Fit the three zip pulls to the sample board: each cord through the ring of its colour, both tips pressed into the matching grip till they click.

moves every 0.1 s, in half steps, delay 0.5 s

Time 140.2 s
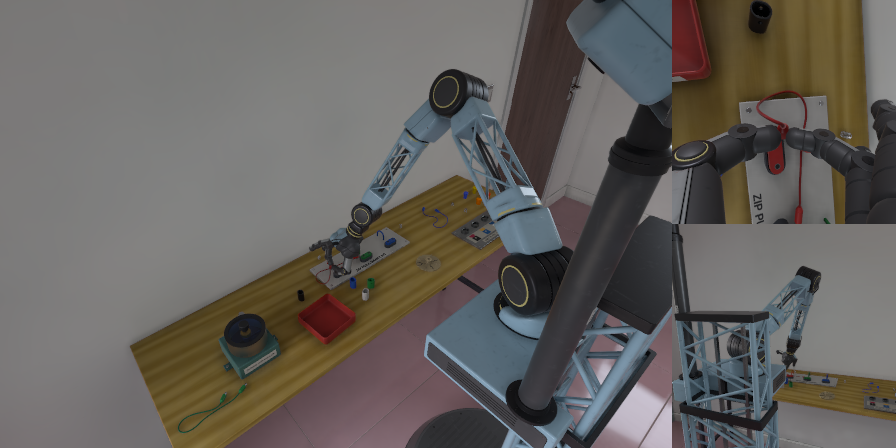C536 R485751523451587504453471583004t500485658i530600674m500512660r470596676e578592506

R506498501473506520500t500512492i500498500m500481488r500499500
R503498501468508523500t500513491i500497501m500479487e615620535
R506498506466508525500t500514491i500496501e605620525
R505506504474504519500i500497501
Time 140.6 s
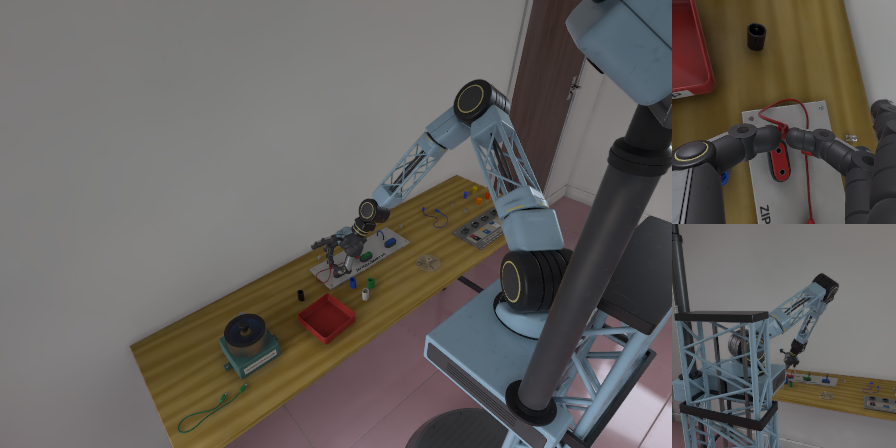C536 R486750523441581494460478589004t500485658i530600674m500512660r470596676e598604517

R503514501483502514500m500479486
Rt500512492i500499501m500481488
R500504500t500509494i500498501m500486492r500499501
Rt500507495m500490494
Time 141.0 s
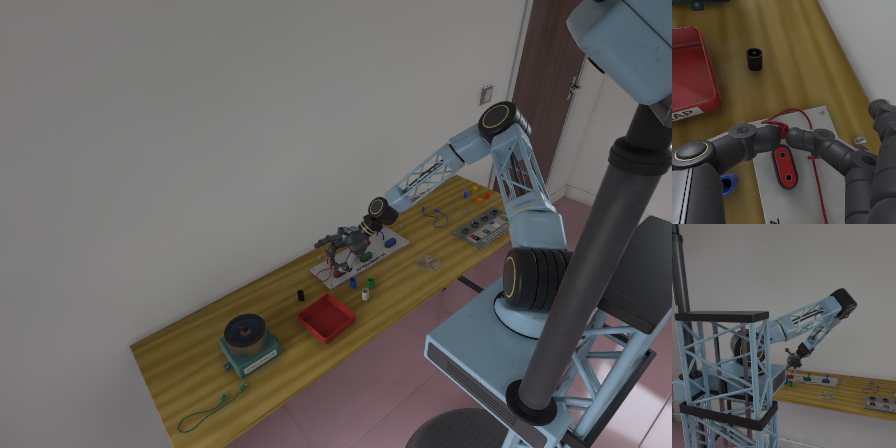C536 R486748524429569482467491594004t500485659i530597675m500512661r470594676e620623524

Ri500499500r500499500
Rt500507496
R502500499i500501500m500489494r500501499
R507504503497500499500
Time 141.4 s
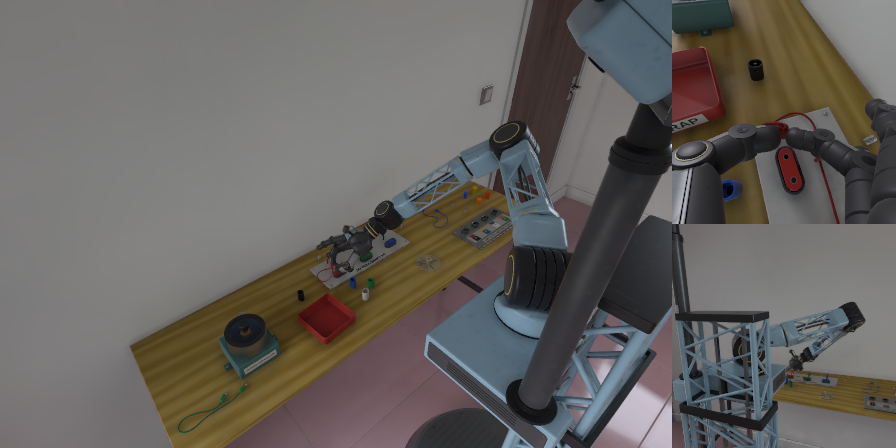C536 R487750524424560476469499595004t500485659i530595676m500512661r470594677e631639527

R513508508
R519514514496500498500
R519516514
R513516508
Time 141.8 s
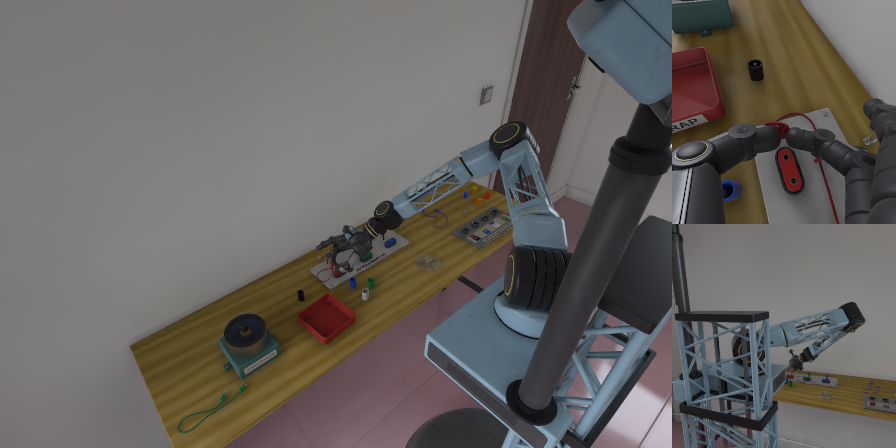C536 R487750524424560476469499595004t500485658i530593677m500512661r470593677e631639527

R505512504
R500506500
hold
hold
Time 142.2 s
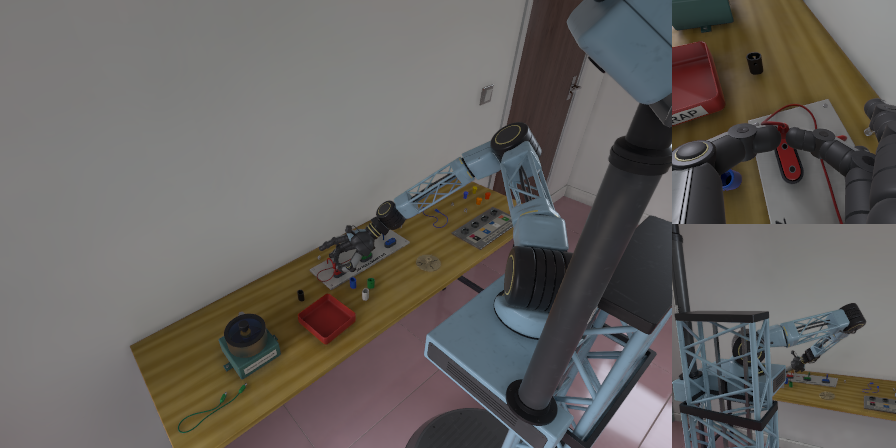C536 R490752526425561475469501595004t500485658i530594677m500512661r470594676e633641527

hold
R500502500
R503504501
R503504501
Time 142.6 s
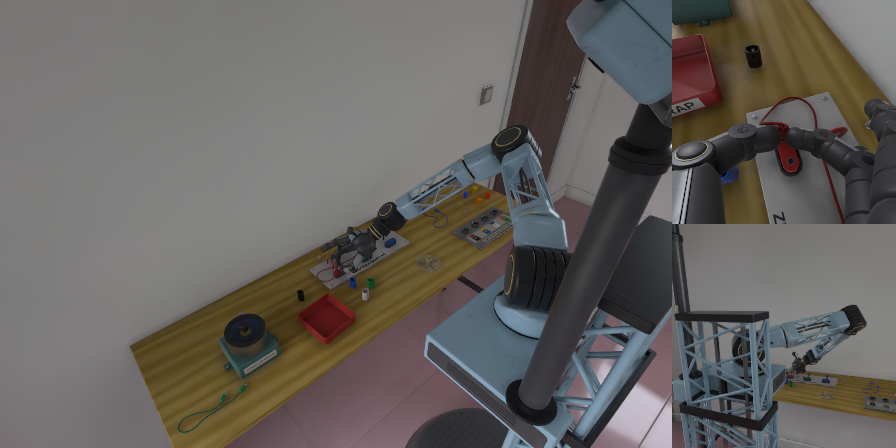C536 R491754527425561474469502595004t500485658i530594677m500512661r470594676e634643527

R500504500
hold
R500504500
R502506499t500508495i500501500m500487493
Rt500509494m500485491
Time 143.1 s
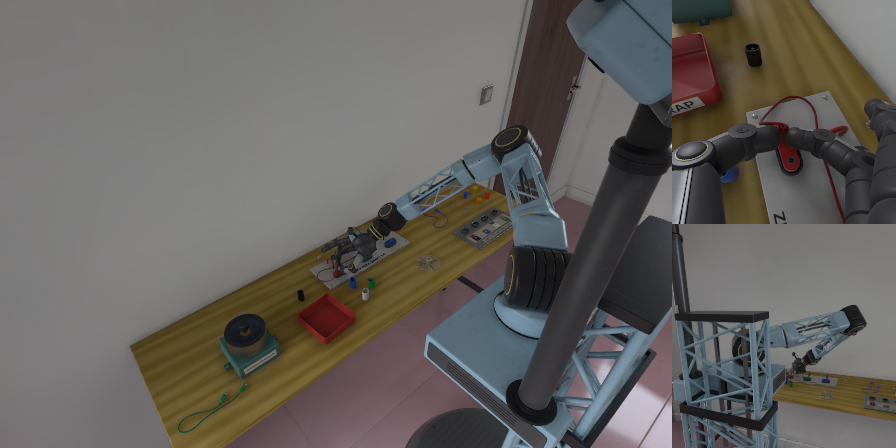C536 R491755527425561474469502595004t500485658i530594677m500512661r470594676e634643527

R500508500t500510494m500483490
Rt500512492m500481488
R500508500t500513492m500480487
Rt500514491m500479486
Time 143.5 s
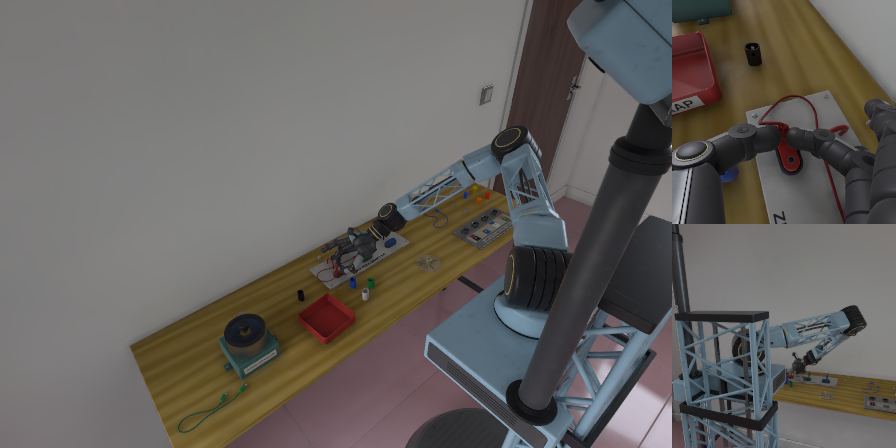C536 R491755527425561474469502595004t500485658i530594677m500512661r470594676e634643527

R500508500
hold
hold
R500506500
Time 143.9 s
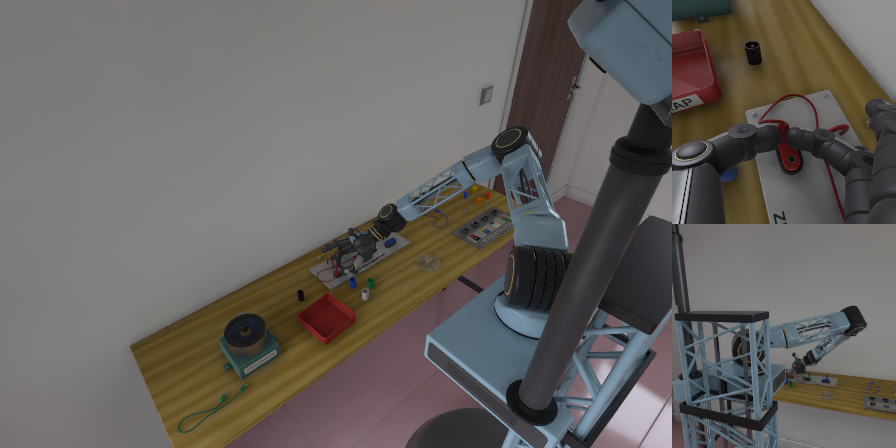C536 R491756527425561475469501595004t500485658i530595677m500512661r470594676e634644527

R498504501
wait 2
R498506501
hold
R498508501
hold
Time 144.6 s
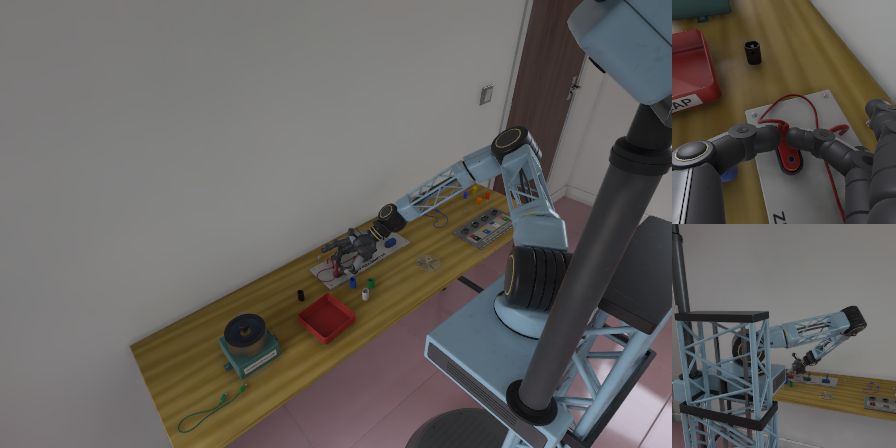C536 R491756527425561475469500595004t500485658i530595677m500512661r470594676e634644527

R498510501
hold
hold
R500506500497500499500
R500502500501500502500
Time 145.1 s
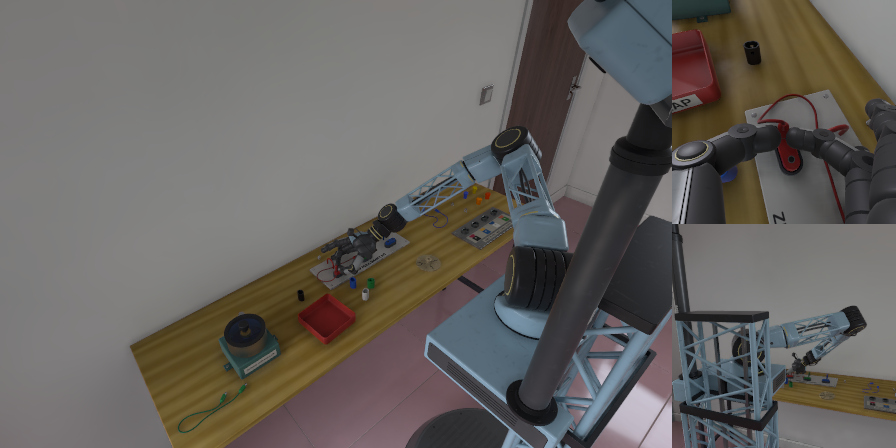C536 R491756527424561475469500595004t500485658i530595677m500512661r470594676e634644527

R500498500504500502500
R500496500506500501500
R500496500t500512492m500480487
R499498498t500509495i500499500m500486492r500499501
Rt500507496m500489494
hold
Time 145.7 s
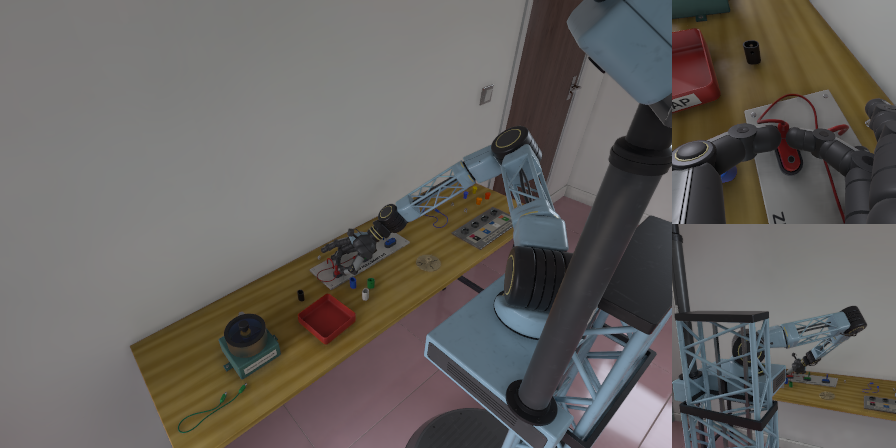C536 R491756527424561476469499595004t500485658i530595677m500512661r470594676e634644527

R500500500
R500502500r500501499
R500504500
R500504500
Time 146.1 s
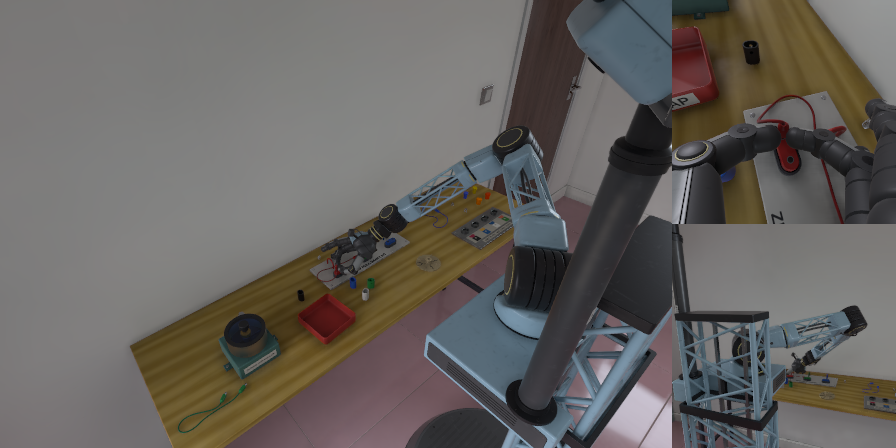C536 R491755527424561478469496595004t500485659i530595677m500512661r470594676e635643527

R500504500
R500506500t500508495m500487492
R500506500t500509494m500485491
R500506500t500510494m500483490
R500506500t500512492m500481488
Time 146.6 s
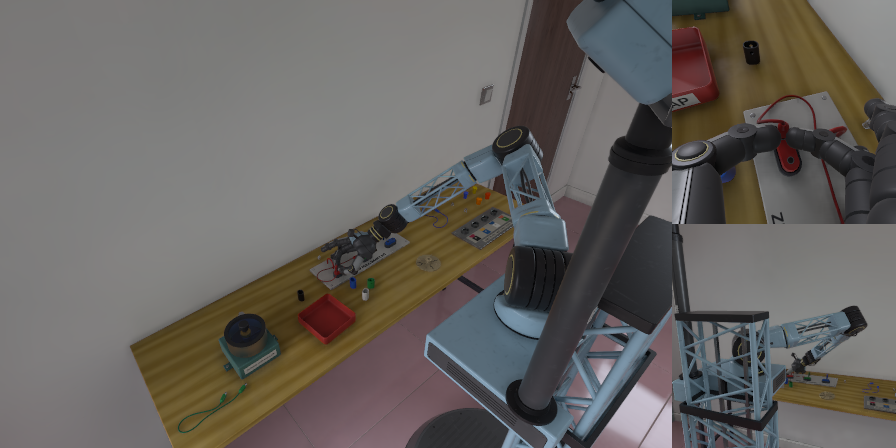C536 R491755527424561478469496595004t500485659i530594677m500512661r470594677e635644527

R500506500t500513492m500479487
Rm500479486
R500506500t500513491
hold
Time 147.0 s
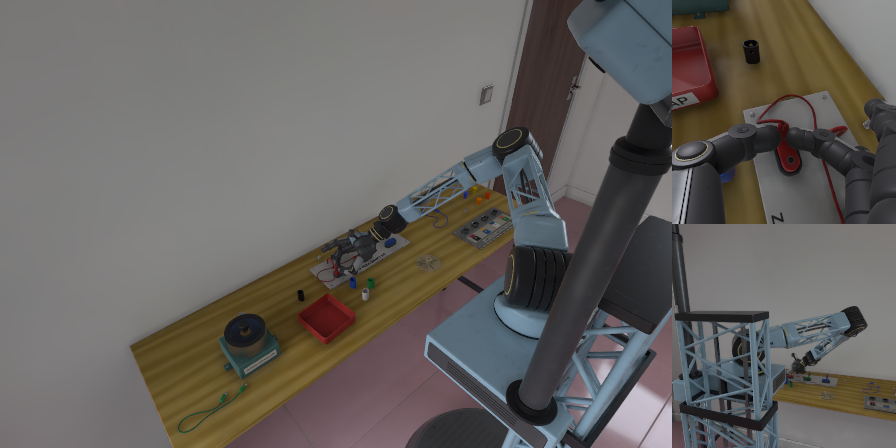C536 R491756527424561478469496595004t500485658i530594677m500512661r470594676e635644527

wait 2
R501504502
R504504502
R504504502503500501500
hold
R501504502
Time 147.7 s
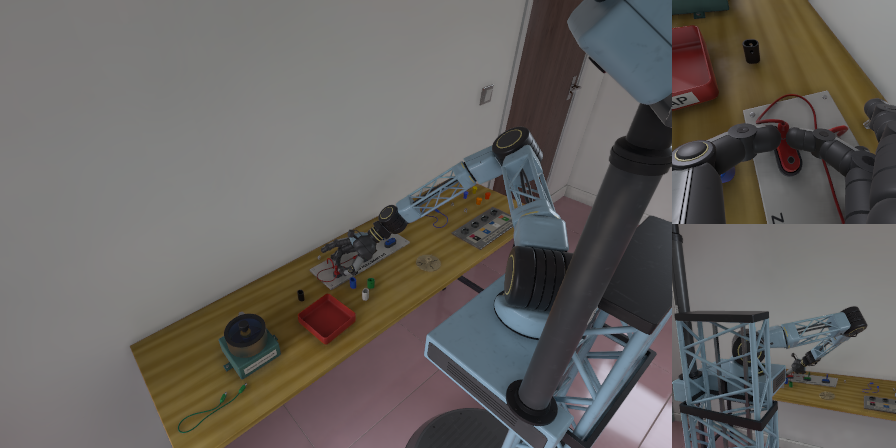C536 R491756527424561478469496595004t500485658i530594677m500512661r470594676e635644527

Rt500512492m500481488
Rt500513492m500480487
Rt500514491m500479486
hold
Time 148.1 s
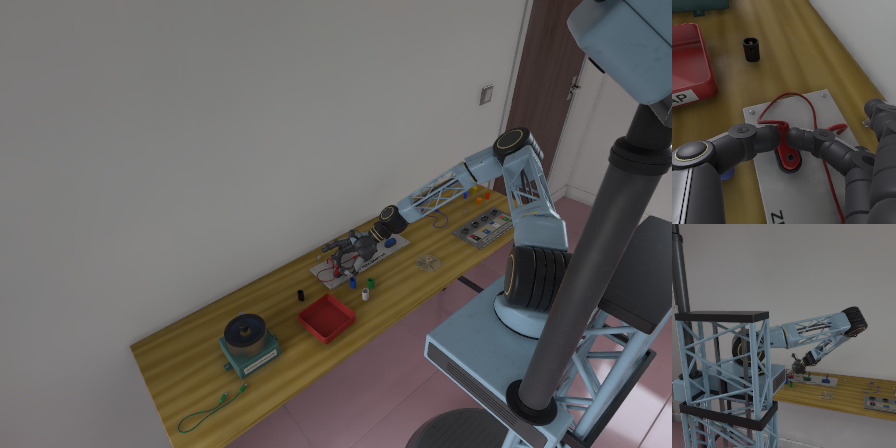C536 R492756527424561478469495595004t500485659i530594677m500512661r470594676e635645527

hold
R500502500
R497500499
hold
R497500499t500512492m500481488
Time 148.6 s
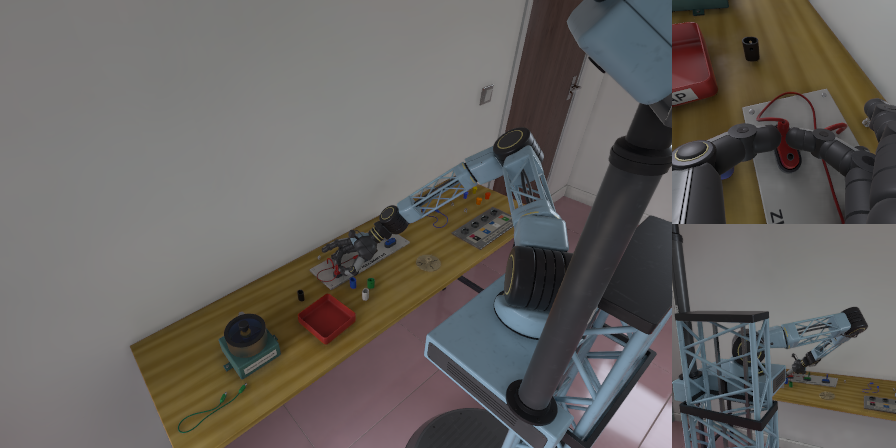C536 R492756527423561478469495595004t500485659i530594677m500512661r470594676e636645527

Rt500510493m500483490r500499501
Rt500510494i500499500m500484491
Rt500507496m500489494
Rt500508495m500487493
Rt500507496i500501500m500489494
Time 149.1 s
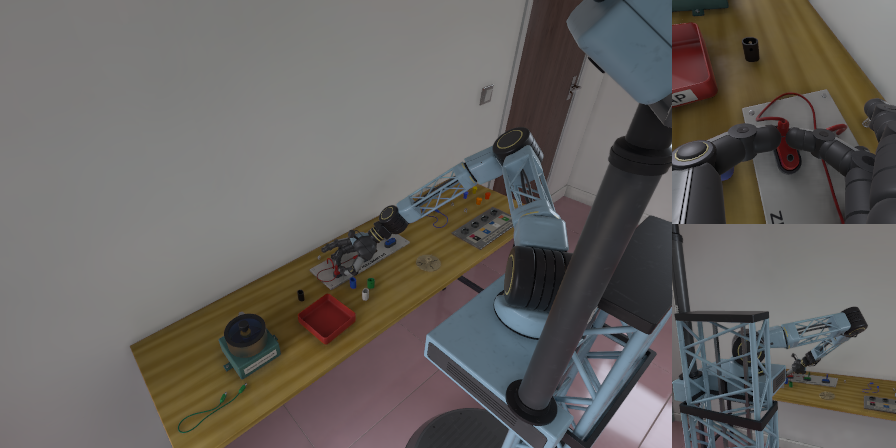C536 R491756527424561478469495595004t500485659i530594677m500512661r470594676e635645527

hold
Rr500501499
R499502498
R499504498t500507495
hold
R500504500t500508495m500487493
Rt500509494m500485491
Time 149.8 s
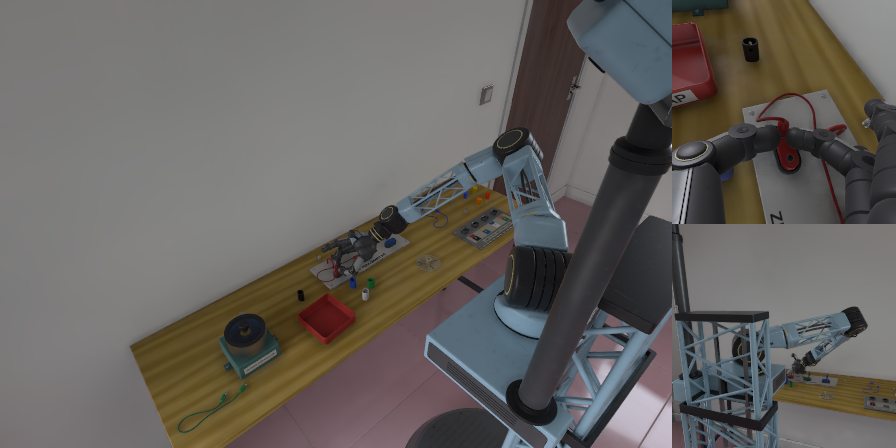C536 R491756527424561478469495595004t500485659i530594677m500512661r470593677e635645527

R500506500t500511493m500483490
Rt500512492m500482488
R502506499t500513491m500480487
Rt500514491m500479486
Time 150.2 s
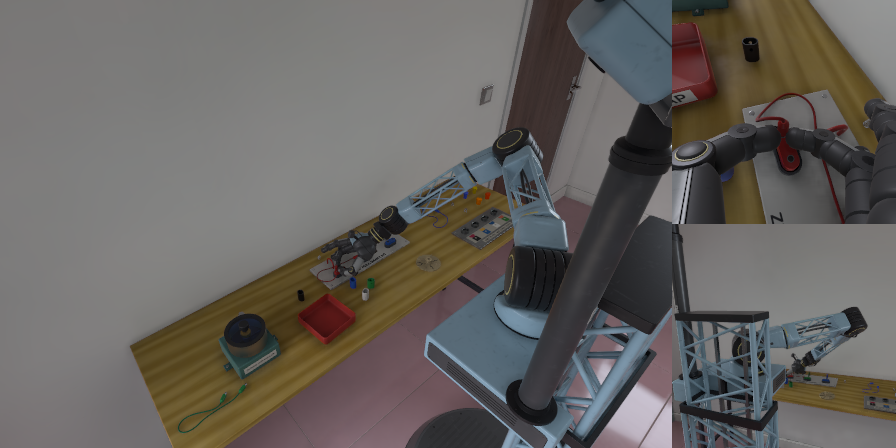C536 R491757527424561478469495595004t500485659i530594677m500512661r470594676e635645527

hold
hold
R500504500
R500502500
hold
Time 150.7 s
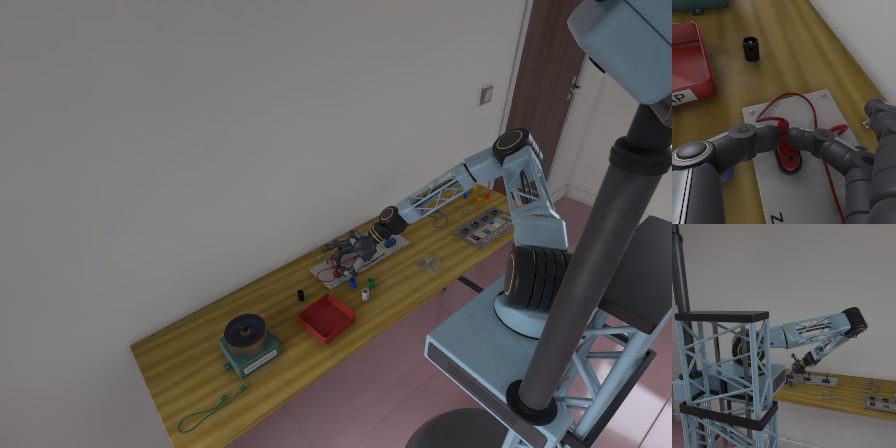C536 R491757527423561478469495595004t500485658i530594677m500512661r470594676e635645527

hold
Rr500512494
hold
Rr500512493
